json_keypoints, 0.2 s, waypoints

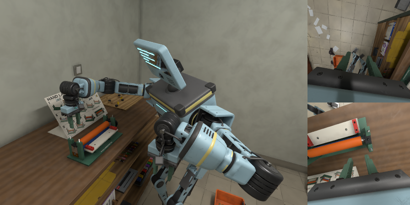R 609 -196 195, 0 1 -100, 81 59 1, 36. L 380 338 221, 0 0 -100, 51 -86 0, 48. Base. Camera 671 725 719, -47 -78 -41, -87 50 5
{"right": {"points": [608.5, -196.8, 315.4, 586.3, -212.6, 195.2, 631.5, -179.6, 195.5]}, "left": {"points": [379.7, 338.0, 340.6, 397.1, 308.5, 220.7, 362.4, 367.2, 220.6]}, "base": [0.0, 0.0, 0.000]}

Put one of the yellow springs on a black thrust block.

{"right": {"points": [598.9, -261.5, 323.4, 575.5, -277.0, 203.4, 621.0, -244.4, 203.3]}, "left": {"points": [379.6, 337.8, 340.6, 397.0, 308.4, 220.7, 362.3, 367.1, 220.6]}, "base": [-0.1, -0.1, 0.000]}
